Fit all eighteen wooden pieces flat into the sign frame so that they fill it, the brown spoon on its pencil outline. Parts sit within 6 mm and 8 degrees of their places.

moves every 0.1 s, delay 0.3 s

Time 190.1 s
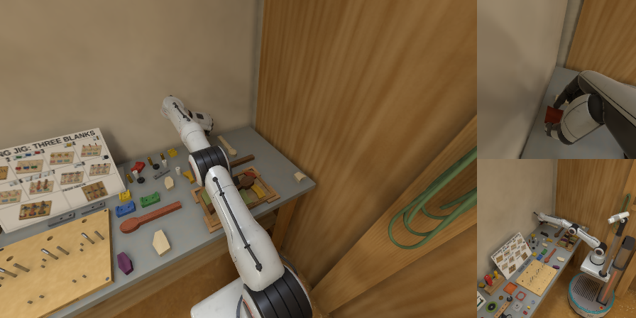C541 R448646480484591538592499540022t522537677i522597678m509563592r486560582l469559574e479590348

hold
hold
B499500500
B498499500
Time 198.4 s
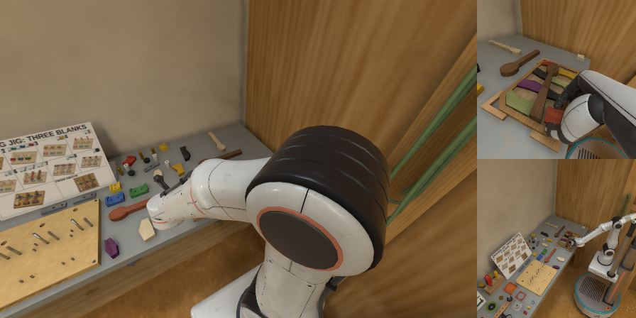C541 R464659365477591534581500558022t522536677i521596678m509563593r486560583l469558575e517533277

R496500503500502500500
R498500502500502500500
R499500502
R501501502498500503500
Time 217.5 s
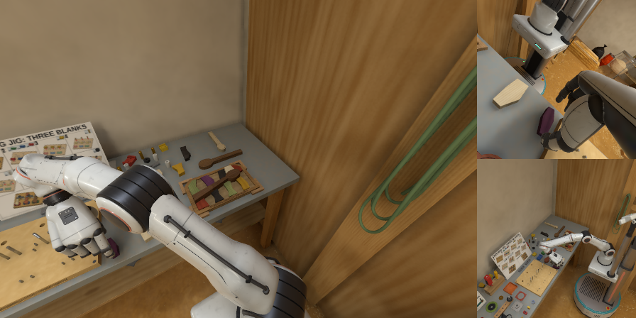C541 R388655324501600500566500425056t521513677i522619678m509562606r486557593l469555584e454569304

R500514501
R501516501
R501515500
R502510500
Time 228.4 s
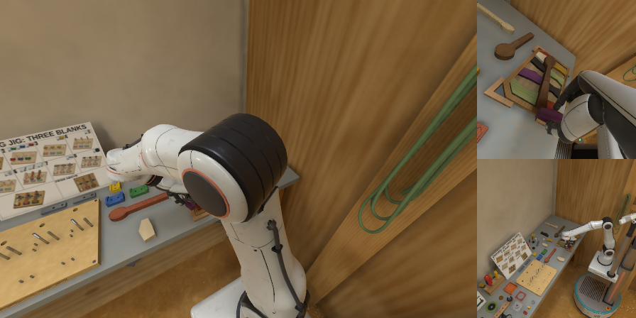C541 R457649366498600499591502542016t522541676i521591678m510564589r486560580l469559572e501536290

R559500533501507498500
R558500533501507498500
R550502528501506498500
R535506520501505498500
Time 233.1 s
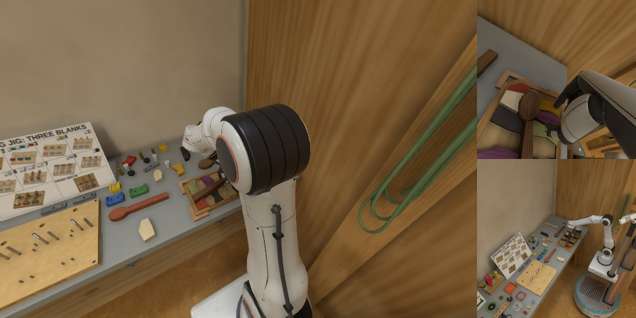C541 R495650395500600502596500527023t521535677i522598678m509562605r486557594l470556585e506538301

R453500540504494502500
R453500540504494503500
R453500540505493503500
R453500540505493503500
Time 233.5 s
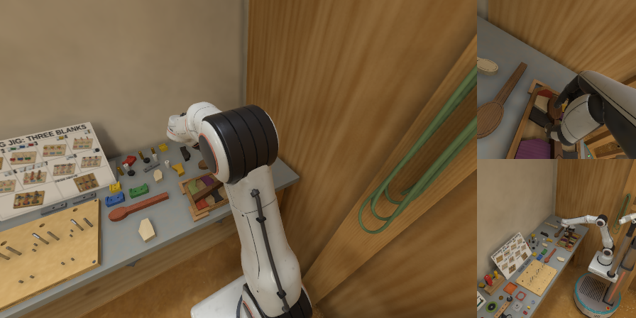C541 R476648411499600506594499534024t521534677i522598678m509562606r486557594l470556585e495545313

R452499540505493503500
R453500540505494503500
R453501540505494503500
R455503539505493503500
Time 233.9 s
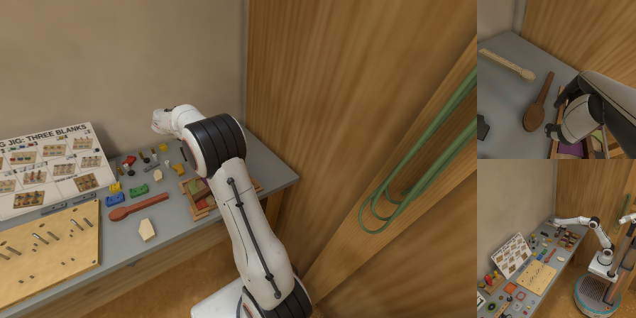C541 R455648429496599510591499543024t521534677i522598678m509562606r486557594l470556585e485556324

R459507536505494504500
R464512532505495504500
R474516522504496503500
R485518513
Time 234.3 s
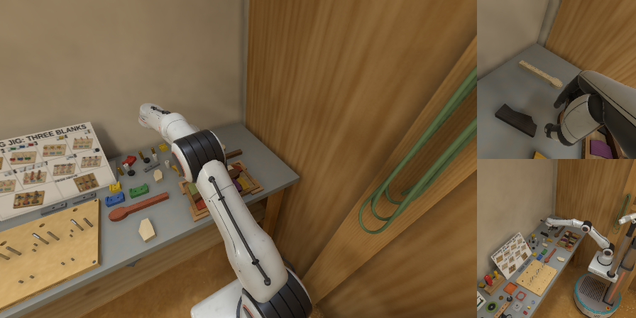C541 R435649447493599514586499550024t521534677i522598678m509562606r486557594l470556585e474575335

R494512506
hold
R501499500501499501500
R501499500
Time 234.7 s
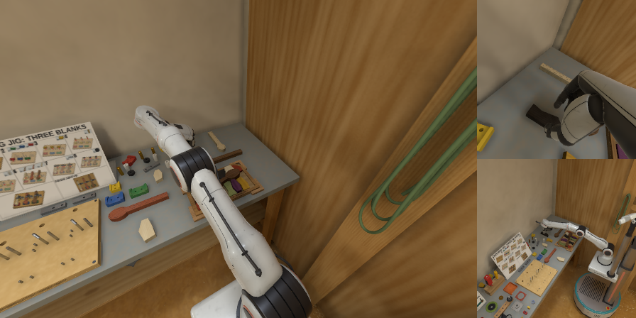C541 R426656455490598517584499554024t521534677i522598678m509562606r486557594l470556585e469588340

hold
hold
hold
R501503499
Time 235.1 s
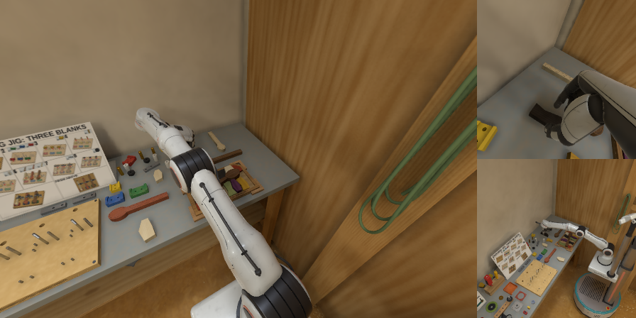C541 R425657455489598518584500554024t521534677i522598678m509562606r486557594l470556585e470587340

R502507499
R502511499
R501511499500501501500
R501509499
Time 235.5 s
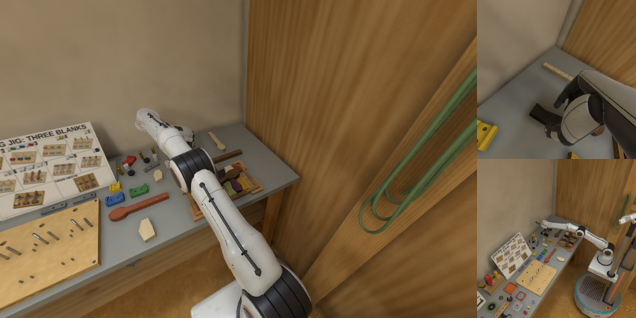C541 R425659455489598518584500554024t521534677i522598678m509562606r486557594l470556585e470587340

R501506500500500500500
hold
R501500499
hold
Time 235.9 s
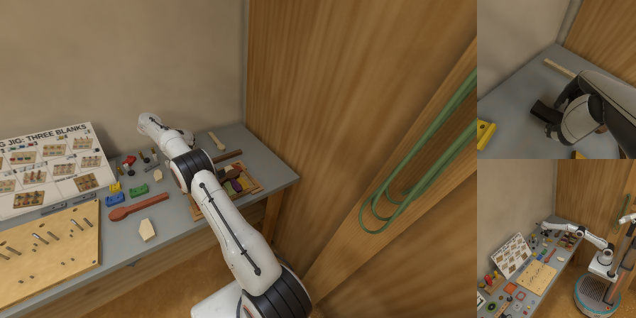C541 R425663455489598518584500554024t521534677i522598678m509562606r486557594l470556585e469588340

Rt500505500i499497500
hold
Rt500505500
Rt500504500i500496500
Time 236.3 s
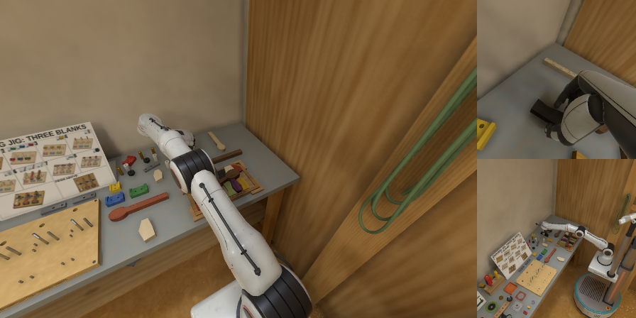C541 R425663455489598518584500554023t521535677i522598678m509562606r486557594l470556585e469588340

Rt500504500
Rt500504500i500496500
Rt500501500i500499500
Rt501505499i501495499m500500498r500500498l500500498
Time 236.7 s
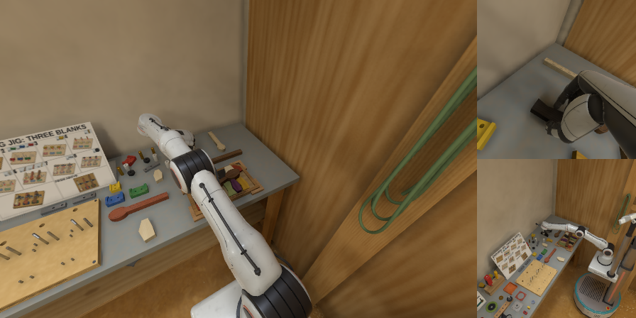C541 R425663455489598518584500554016t521541677i521594678m509562605r486557594l470556585e469588340

Rt501509498i501491498m500499495r500500496l501500496
Rt501510497i501490497r500500496l501501496
Rt501511497i501489497m500500495r500500496l501501496
Rm500500495r500500496l501501496
Rm500500496r500501496
Rm500500496r500501496l500501497
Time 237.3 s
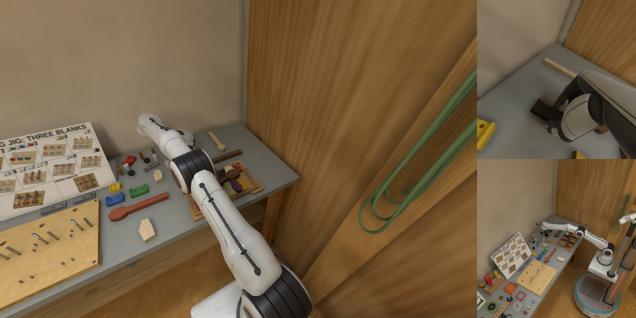C541 R425663455489598518584500554013t522542676i522593678m509561601r486557589l470556580e469588340

Rm500500496r499501496l500501497
Rm500500496r499501496l500501497
Rm500501496r499501497l500501497
R501498499
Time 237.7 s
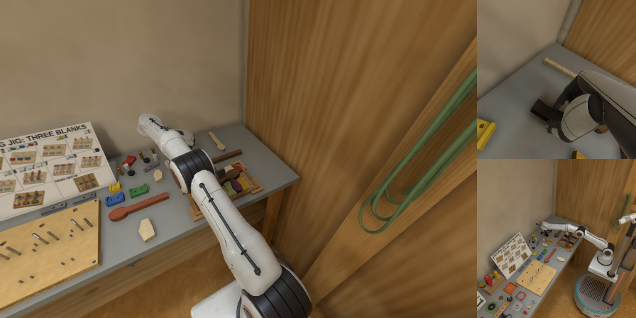C541 R425663455489598518584500554013t522542676i522593677m509561595r486558584l470558576e469588340

Rm500502498r500502498
hold
hold
R501493499
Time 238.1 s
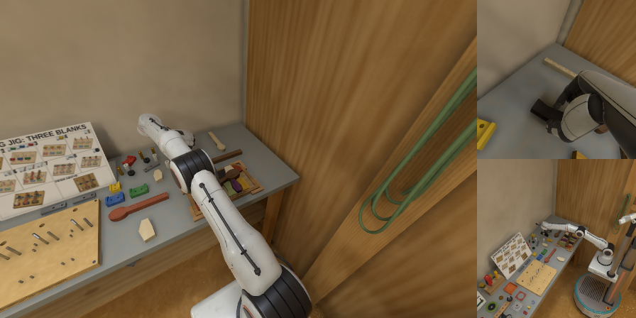C541 R425663455489598518584500554014t522542676i522593677m509562590r486559581l469559573e469588340

R503486498500499500500
R508475496500493500500
R515469493500486500500
R520471490500481500500
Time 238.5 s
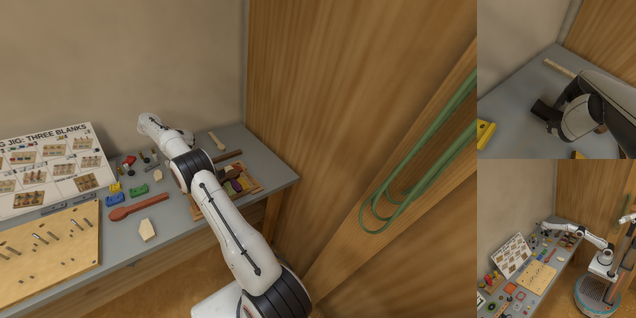C541 R425660455489598518584500554014t522542676i522593677m509564589r486560580l469559572e470586339

R524479488500479500500
R527487486499475501500
R530489484499471501500
R532491483500470501500
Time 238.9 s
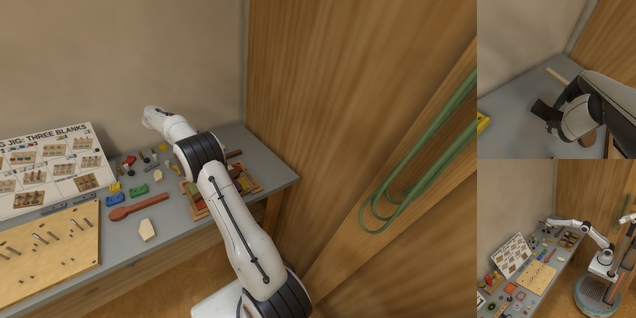C541 R433650451485598514567499574014t522543676i522593677m509564589r486560580l469559572e481565331

R530494484500472501500
R527497486500474501500
R523498489499477501500
R520498490499480500500
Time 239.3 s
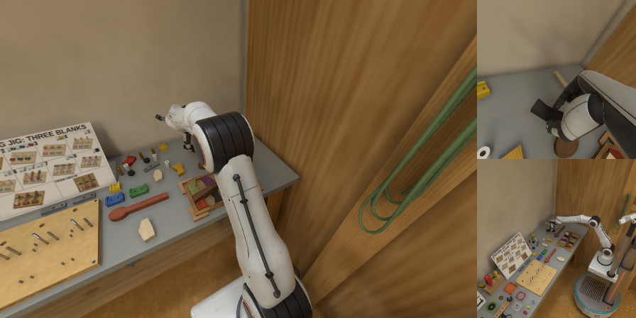C541 R444647444480598506530500595014t522543676i522593677m509564589r486560580l469559572e496549321

R517498492500483500500
R516498492500485501500
R515499493499486501500
R515499493499485501500
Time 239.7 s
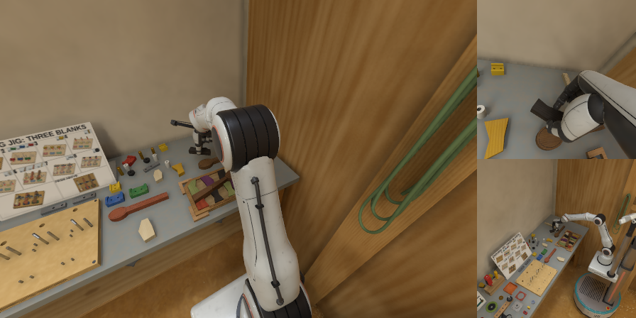C541 R453646439480598500499500600014t522543676i522593677m509564589r486560580l469559572e504545317

R515500492499484501500
R516499492499484501500
R517498491499482501500
R519499489499479501500
